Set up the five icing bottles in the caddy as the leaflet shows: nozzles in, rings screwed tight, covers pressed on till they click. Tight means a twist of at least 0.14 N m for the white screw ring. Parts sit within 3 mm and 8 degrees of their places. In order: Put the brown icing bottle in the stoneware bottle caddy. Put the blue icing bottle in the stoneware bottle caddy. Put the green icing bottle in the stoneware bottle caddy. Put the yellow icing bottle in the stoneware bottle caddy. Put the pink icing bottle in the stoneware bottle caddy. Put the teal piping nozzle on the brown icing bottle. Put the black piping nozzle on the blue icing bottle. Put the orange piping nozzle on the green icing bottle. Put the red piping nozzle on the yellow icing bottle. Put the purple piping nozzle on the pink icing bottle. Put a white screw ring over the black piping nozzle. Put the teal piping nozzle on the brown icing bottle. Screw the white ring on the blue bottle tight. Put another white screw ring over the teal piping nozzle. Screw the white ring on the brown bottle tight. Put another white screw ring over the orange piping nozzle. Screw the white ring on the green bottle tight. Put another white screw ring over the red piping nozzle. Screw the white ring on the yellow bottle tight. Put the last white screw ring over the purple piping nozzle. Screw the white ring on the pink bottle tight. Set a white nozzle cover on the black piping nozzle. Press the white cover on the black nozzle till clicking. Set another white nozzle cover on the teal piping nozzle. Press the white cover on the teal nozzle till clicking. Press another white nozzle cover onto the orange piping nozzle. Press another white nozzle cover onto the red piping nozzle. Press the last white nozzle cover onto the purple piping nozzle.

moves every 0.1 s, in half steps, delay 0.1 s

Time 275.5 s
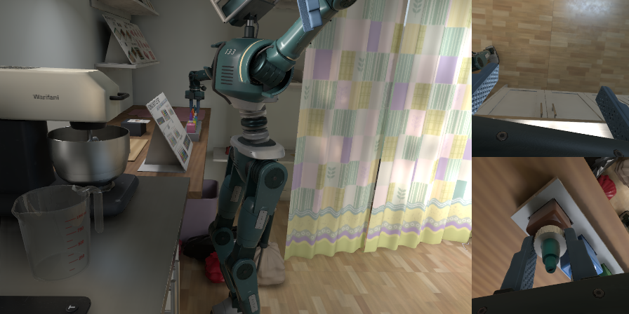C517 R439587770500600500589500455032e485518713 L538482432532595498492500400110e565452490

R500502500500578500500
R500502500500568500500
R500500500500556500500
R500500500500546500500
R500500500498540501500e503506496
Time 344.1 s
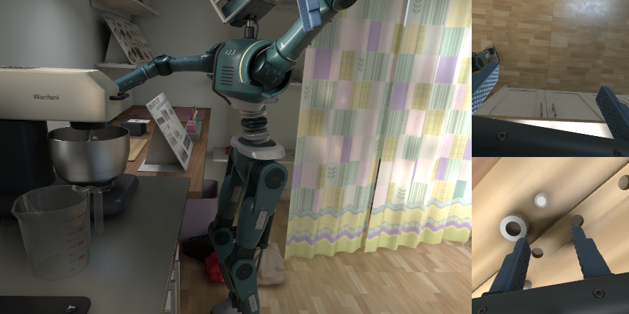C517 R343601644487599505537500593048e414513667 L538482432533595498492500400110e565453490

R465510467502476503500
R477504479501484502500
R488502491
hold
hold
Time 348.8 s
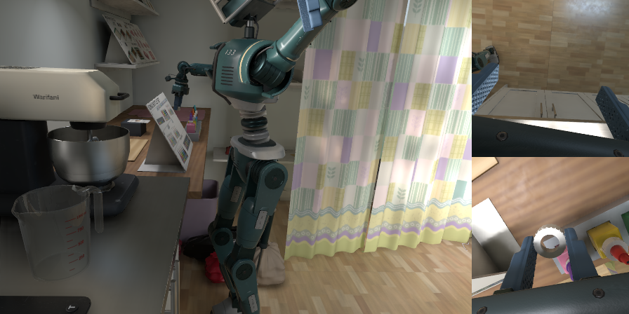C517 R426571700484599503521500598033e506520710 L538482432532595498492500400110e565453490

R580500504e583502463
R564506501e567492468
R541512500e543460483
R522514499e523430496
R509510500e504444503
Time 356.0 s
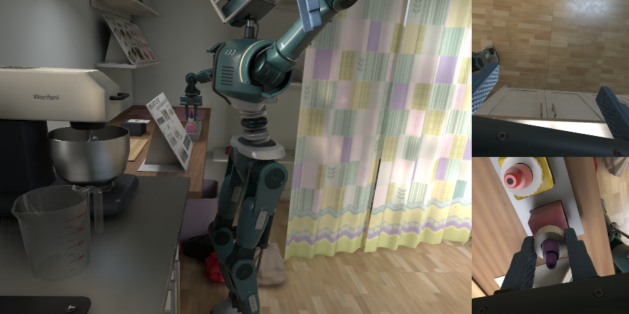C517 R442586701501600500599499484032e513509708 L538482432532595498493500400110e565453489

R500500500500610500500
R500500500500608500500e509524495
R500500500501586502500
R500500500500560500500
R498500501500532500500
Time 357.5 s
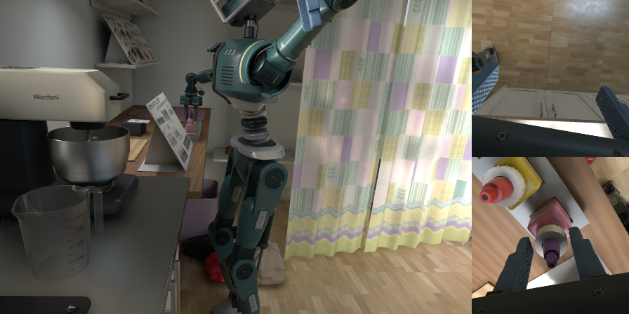C517 R442586701499600500596501474042e514511708 L538482432532595498492500400110e565453489

R500500500500382500500e495484503
R500500500501380502500
R500500500501380502500e497482502
R500500500501382502500e494484501
R500500500501380502500e494486501
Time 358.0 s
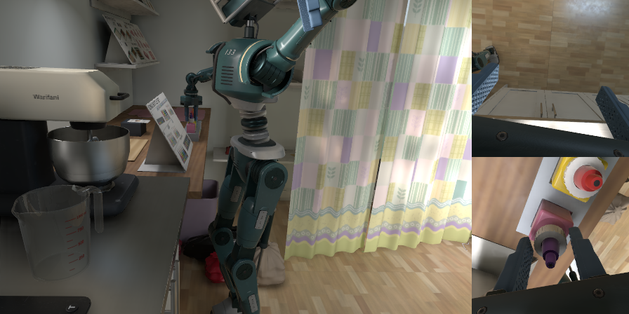C517 R442585701500600500569500573042e513506709 L538482432532595498492500400110e565453490

R500500500502380499500e497490502
R500500500500382500500
R500502500500382500500e494490501
R501500502501380502500
R500500500501382502500e496490500
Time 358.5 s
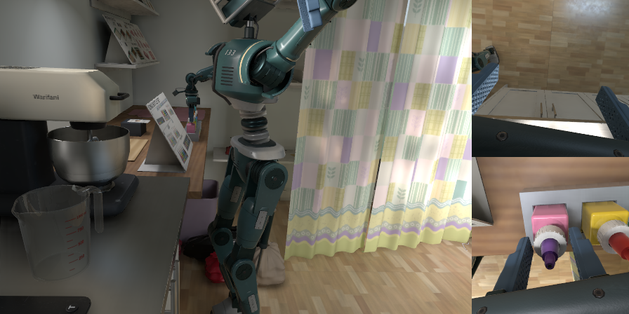C517 R442586701500600500468500595042e511502709 L538482432532595498492500400110e564453489

R500500500501382502500
R500500500500382500500e494490501
R502500499500380500500
R500500500500382500500e498490501
R500500500501380502500
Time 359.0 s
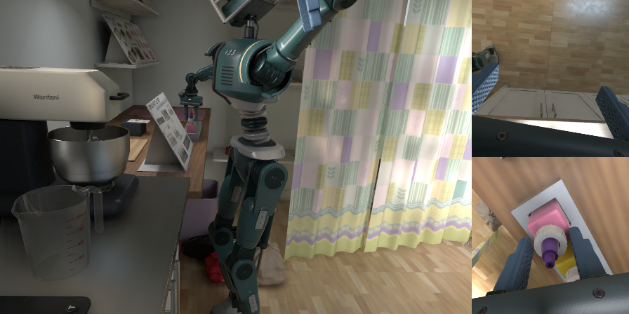C517 R442586701500600500401500517042e509499709 L538482432532595498492500400110e565453490

R500500500501380502500e493492499
R500500500500380500500
R500500500500382500500e498494501
R500500500501382502500
R500500500501386502500e497494499
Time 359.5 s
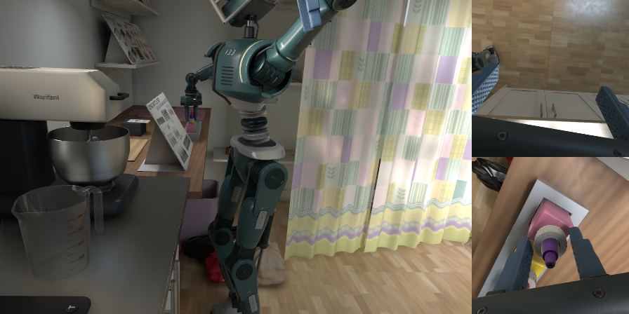C517 R442586701500600500439500421042e508496709 L538482432533595498492500400110e565453490

R500500500500414500500
R500500500500446500480
R500500500500474500500
hold
hold
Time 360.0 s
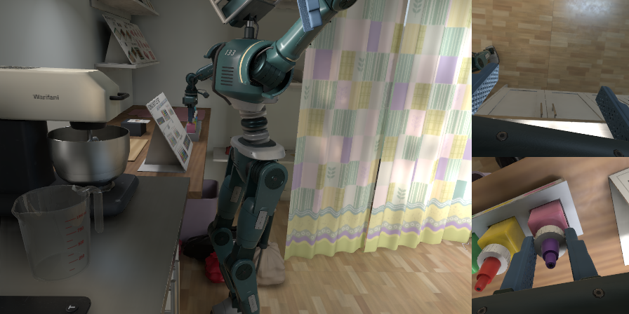C517 R442586701500600500491500400033e507494709 L538482432532595498492500400110e564453489

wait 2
R500500500500544500500e507506501
R500500500500588500500
R500502500499610498500e503508501
R501502502499610498500e504512500
R501502502499610498500
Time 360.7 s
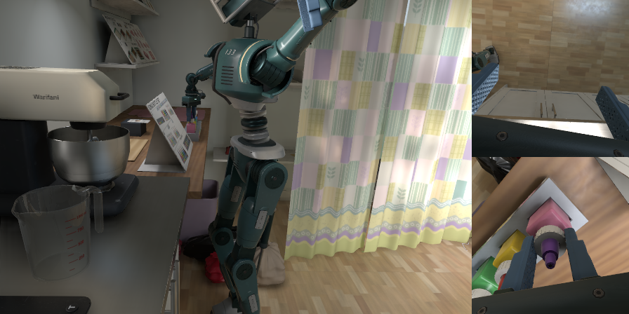C517 R442586701500600500444500417032e508495709 L538482432532595498493500400110e565453490

R501502502499610498500e504512500
R500502500499610498500
R500502500499610498500e503510501
R500502500499608498500e507512501
R500502500499608498500
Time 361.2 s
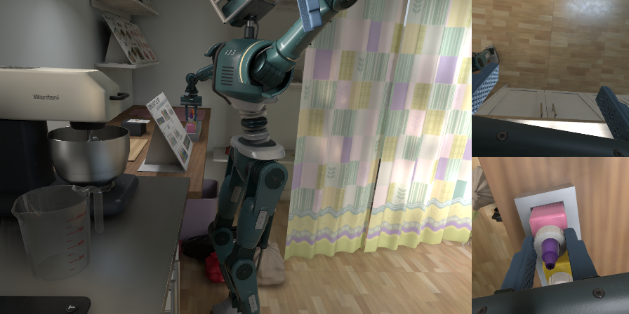C517 R442586701500600500400500502032e509498709 L538482432532595498492500400110e565453490

R500502500499610498500e504512500
R500502500499610498500
R500502500500610500500e506516499
R500502500500608500500
R500500500499610498500e504514500
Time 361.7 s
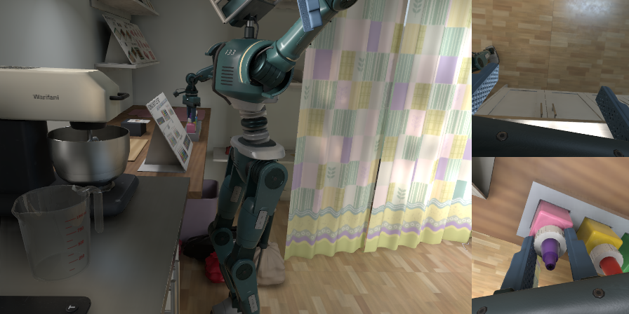C517 R442586701500600500447499585032e510501709 L538482432532595498492500400110e565453489

R500500500497610499500
R500500500498610501500e508512498
R499500498500610500500e506516499
R499502498500610500500
R499502498500610500500e506518499
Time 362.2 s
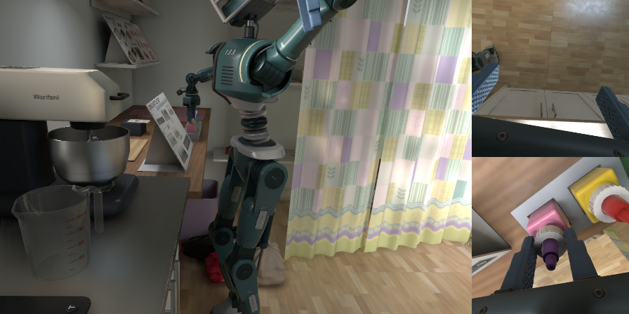C517 R442586701500600500543500590032e512504709 L538482432532595498492500400110e565453489

R500500500498610501500
R498500501498610501500e511522496
R498500501498610501500
R497500499500610500500e508518498
R497500499501610502500
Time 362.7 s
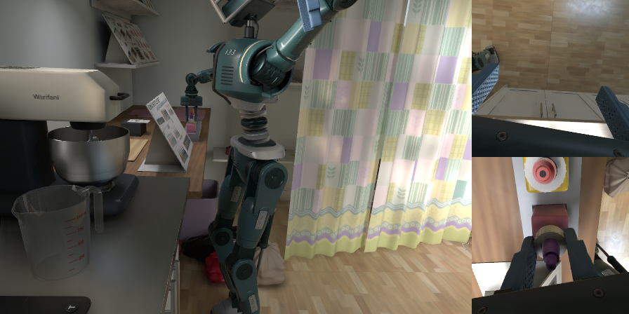C517 R442586701501600500599499513032e513509708 L538482432532595498492500400110e565453489

R498500501501610502500e509522495
R498500501498610501500
R498500501498606501500e509522495
R500500500500584500500
R500500500500560500500
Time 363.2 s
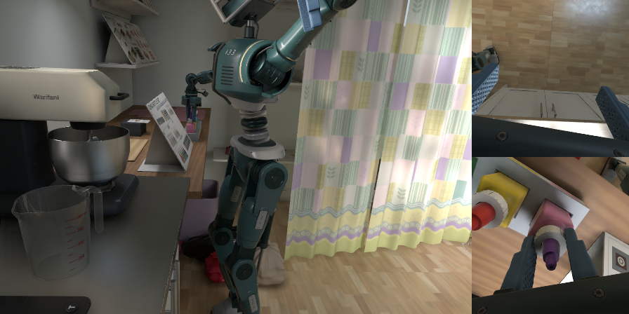C517 R442586701500600500566500425032e515514708 L538482432532595498493500400110e565453489

R500500500500532500500
hold
hold
hold
R500498500501496502510
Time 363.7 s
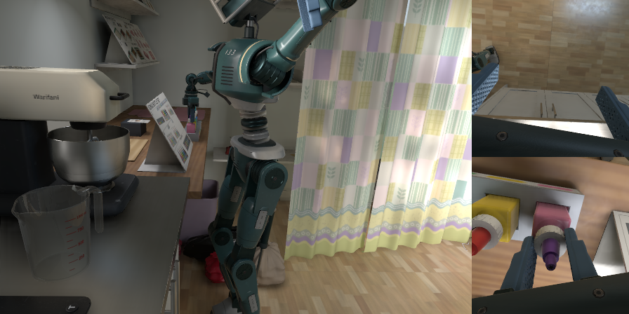C517 R442586701500600500542500409032e515515707 L538482432532595498492500400110e565453489

R500498500503486501500
R500498500502450499500e497496502
R500500500500412500500
R500500500500390500500e495484503
R500500500500386500500
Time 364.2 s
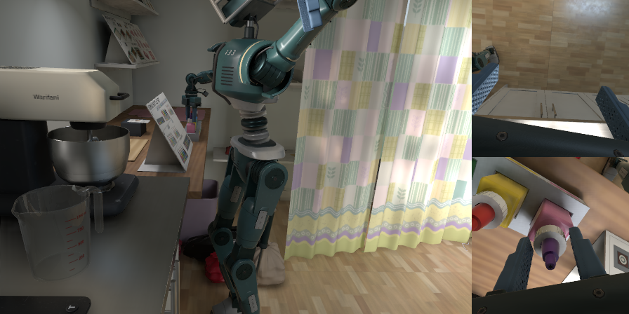C517 R442586701500600500577500437042e515513708 L538482432532595498492500400110e565453489

R500500500500382500500e493480504
R500500500501382502500
R500500500501380502500e497484502
R502500499500382500500
R499500498500382500500e495484503
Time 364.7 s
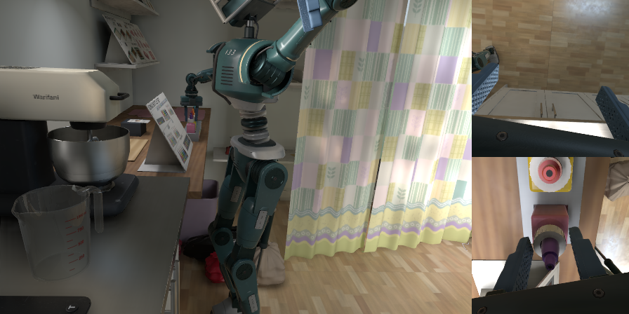C517 R442586701500600500593500538042e513508709 L538482432532595498492500400110e565453489

R500500500501382502500
R500502500501382502500e498486501
R500500500500380500500
R500500500500380500500e494488501
R501500502500380500500
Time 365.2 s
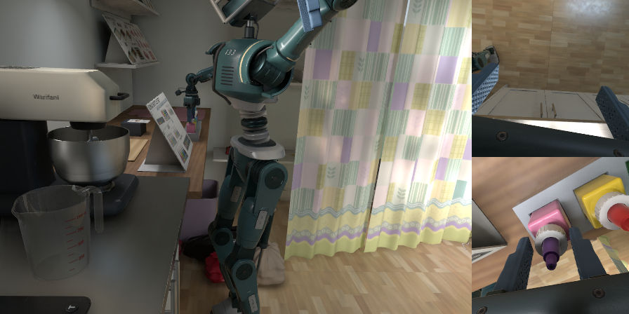C517 R442586701500600500511500599042e511503709 L538482432532595498493500400110e565453489

R500500500501382502500e496490500
R500500500501382502500
R500500500500380500500e494490501
R500500500500382500500
R500500500501382502500e497494499
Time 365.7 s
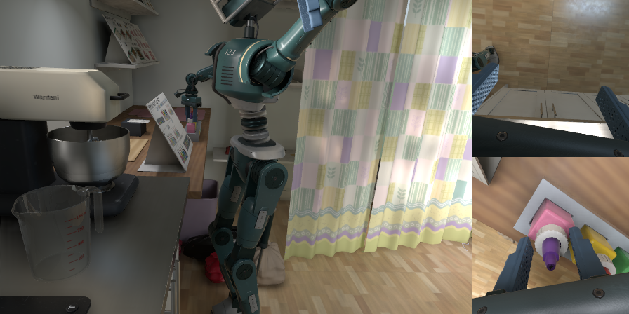C517 R442586701500600500424500565042e510500709 L538482432532595498492500400110e565453490

R502500499501382502500
R500500500500382500500e498490501
R500500500500380500500
R500500500500380500500e491492500
R500500500500382500500
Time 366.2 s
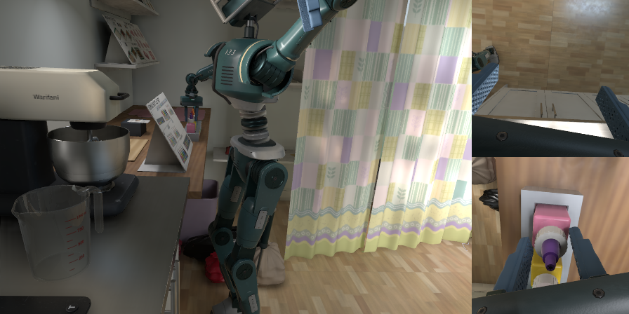C517 R442586701500600500407500464042e508497709 L538482432532595498492500400110e565453489

R500500500501382502500e493494499
R500500500501386502500
R500500500500412500500e496496500
R500500500500446500480
R500500500500474500500
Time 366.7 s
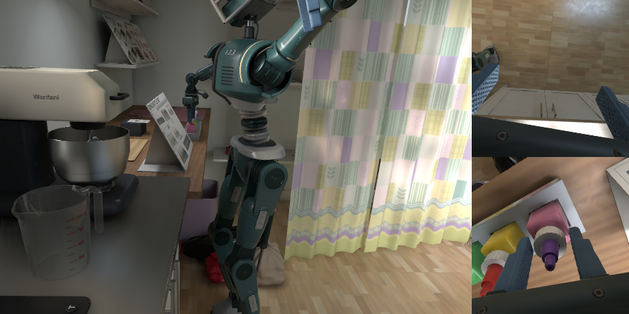C517 R442586701500600500483500401042e507494709 L538482432532595498493500400110e565453489

hold
hold
hold
hold
R500502500500544500500e503506501
R500502500500588500500
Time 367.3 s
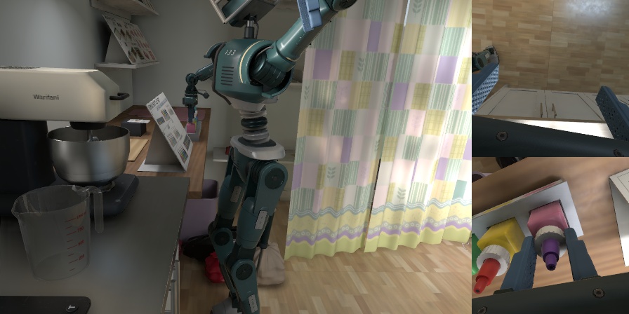C517 R442586701500600500488500401032e507494709 L538482432532595498492500400110e565453489

R500502500500608500500e504510500
R499502503502610499500
R499502503501610497500e505510502
R501502502499610498500
R501502502500610500500e506514499
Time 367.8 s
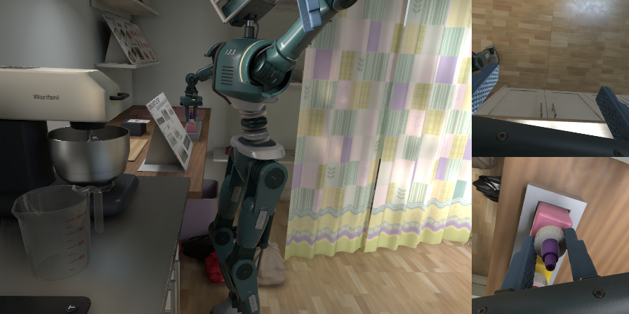C517 R442586701500600500411500454032e508496710 L538482432532595498492500400110e565453489

R501502502500610500500
R500502500499608498500e503512501
R500502500499610498500e503512501
R500502500499610498500
R500502500499610498500e504514500
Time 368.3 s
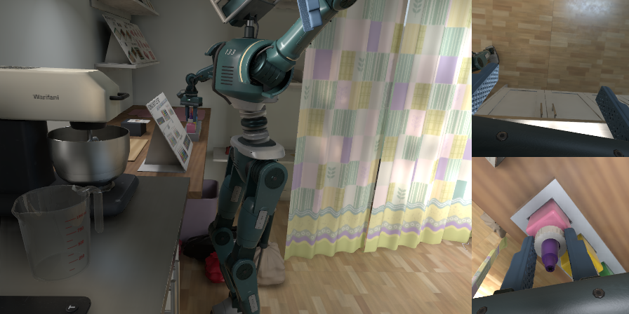C517 R442586701500600500413499549032e509499709 L538482432532595498492500400110e565453489

R500502500499610498500
R500502500500612500500e509514500
R500502500500612500500
R500502500498610501500e508518498
R500502500498610501500
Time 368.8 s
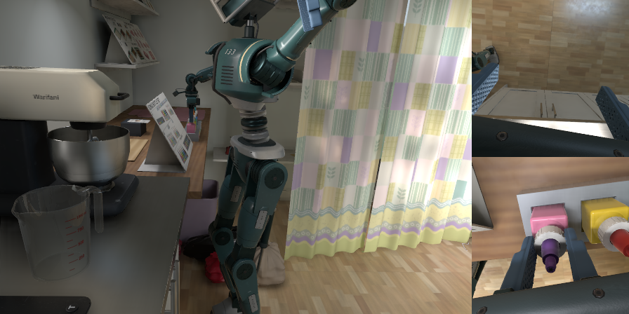C517 R442586701500600501494499600032e510502709 L538482432532595498492500400110e565452489

R500502500498610501500e508516498
R499502498497608499500e506520499
R499502498498610501500
R499502498498610501500e506514499
R500502500498610501500e507518496
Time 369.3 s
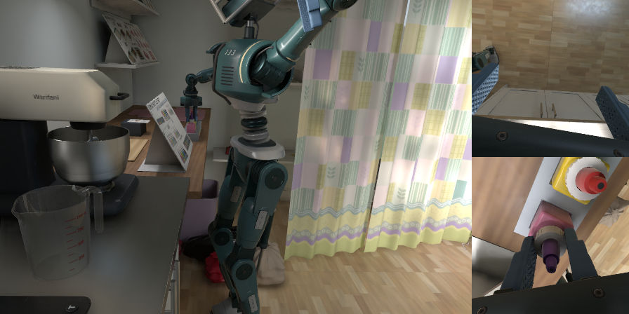C517 R442587701500600501581499559032e512506709 L538482432532595498492500400110e565453490

R500502500498610501500
R498502501498610501500e507522496
R497502499500608500500
R497500499500608500500e505520497
R498500501501608502500e510526494
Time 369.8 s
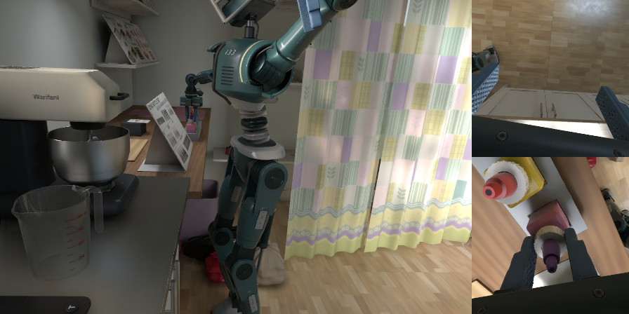C517 R442587701501600500594499465032e513511708 L538482432532595498492500400110e565453489

R498500501499606503500
R498500501501584502500
R498500501500560500500
R498500501500530500500e503510498
R500500500501512502500
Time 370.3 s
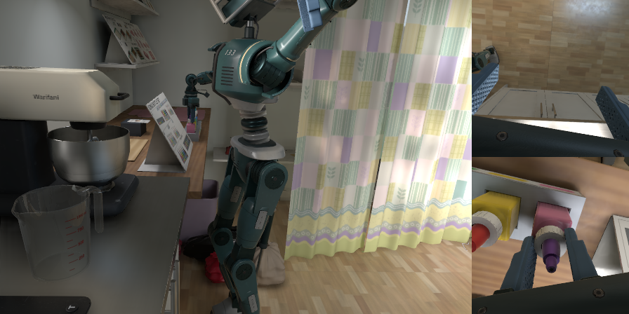C517 R442587701500600500545500411032e515515708 L538482432532595498492500400110e565453489

hold
hold
R498500501500496500510
R498500501500486500500
R500500500500450500500
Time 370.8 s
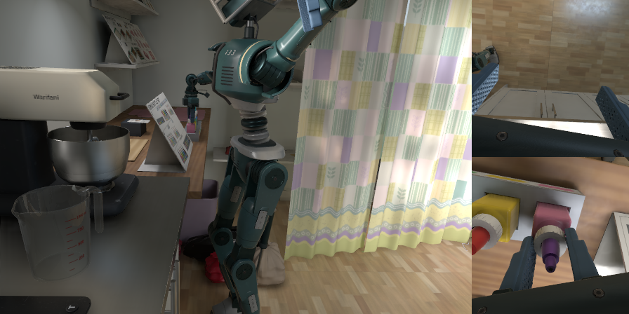C517 R442587701500600500545500411038e515516707 L538482432532595498493500400110e565453490

R500500500500414500500e497482504
R500500500500392500500
R500500500500384500500e493480504
R500500500501382502500e497484502
R500500500501382502500
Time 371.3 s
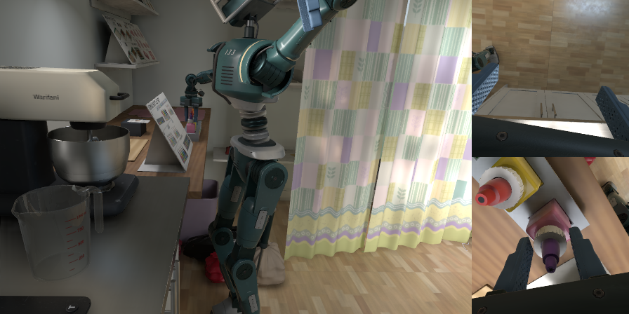C517 R442587701500600500596500474042e513511708 L538482432532595498492500400110e565453489

R502500499500382500500e495482503
R500500500500388500500
R500500500500414500500
R500500500500446500480e501496502
R500500500501474502500
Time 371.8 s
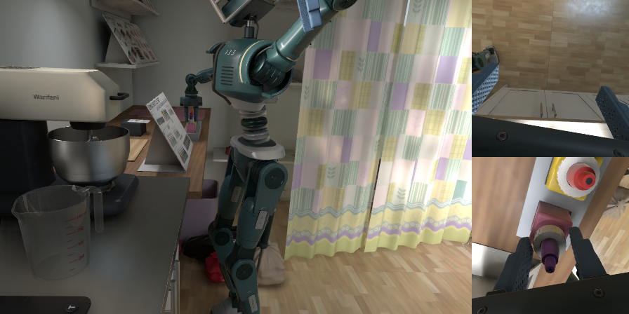C517 R442587701500600500579500561042e512506709 L538482432532595498492500400110e565453489

hold
R500500500500500500500
R500500500
hold
hold
R500500500500530500500
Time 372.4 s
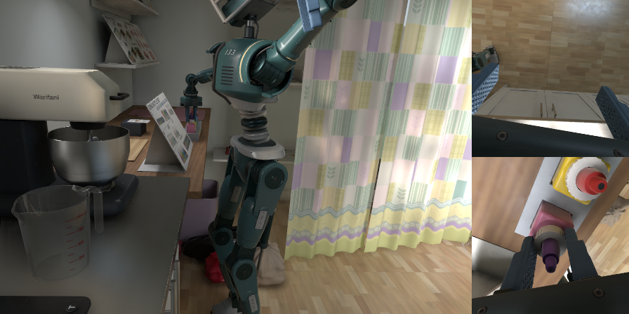C517 R442587701500600500575500566033e512507709 L538482432532595498492500400110e565453489

R502502499500558500500
R500502500500570500500e503512498
R500502500499570498500
R500502500499570498500
R500502500500566500500e503512498
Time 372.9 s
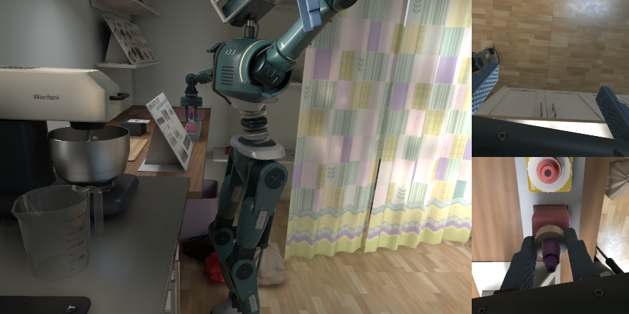C517 R442587701500600500598500520033e513508709 L538482432532595498493500400110e565453489

R500502500500556500500
R500500500500544500500
R500500500500538500500
R500500500500538500500e503510498
R500500500500538500500
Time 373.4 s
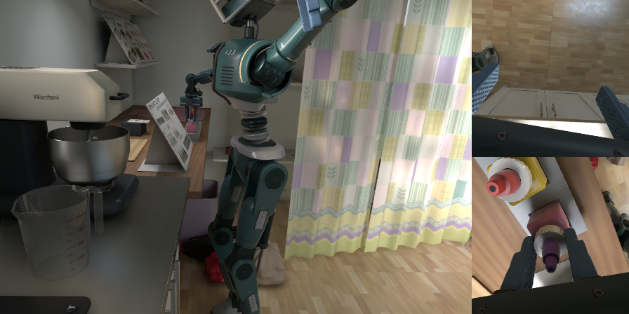C517 R442587701500600501597500475033e513510708 L538482432532595498492500400110e565453489

R500500500498538501500
R498500501498538501500
R498500501500538500500e503512498
R498500501500538500500
R500500500500538500500
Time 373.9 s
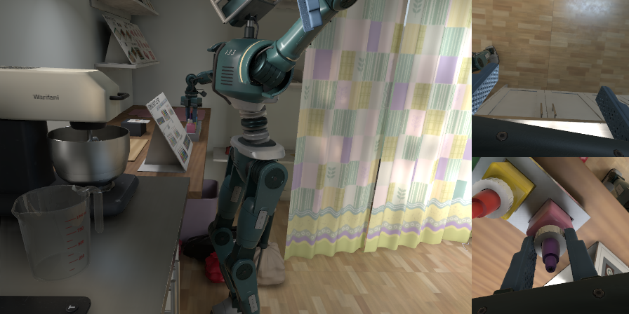C517 R442587701500600500582500443033e514512708 L538482432532595498492500400110e565453490

R500500500500538500500
R500500500500536500500
R500500500500498500500
hold
hold
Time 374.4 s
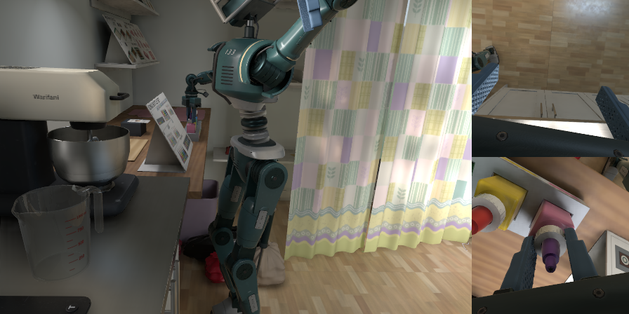C517 R442587701500600501572500430033e514513708 L538482432532595498492500400110e565453489

hold
hold
R500500500500500500510
hold
hold
hold
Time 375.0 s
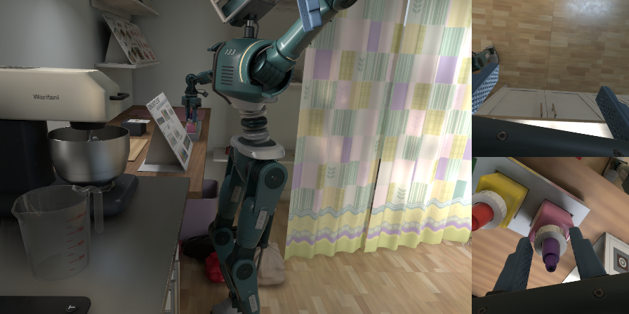C517 R442587701500600501572500431042e514512708 L538482432532595498492500400110e565453489

hold
R500488500
R500470500e510500497
R500450500e511496496
R499436498e510492497
R484442495501492497500
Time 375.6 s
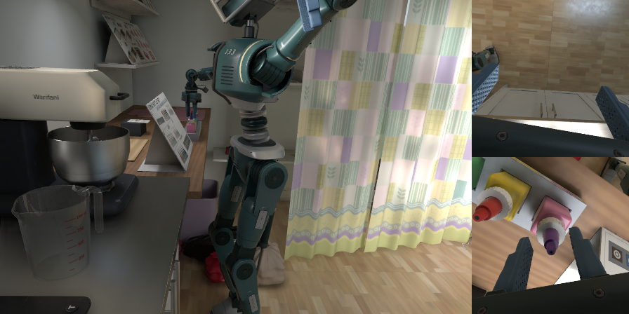C517 R442579701500600501572500431042e516512707 L538482432532595498492500400110e565453489

R458462491503480496500
R430484486505468497500
R411502481507460496500e392496528
R401512477509456495500e377496522
R396518478509454495488e376498512
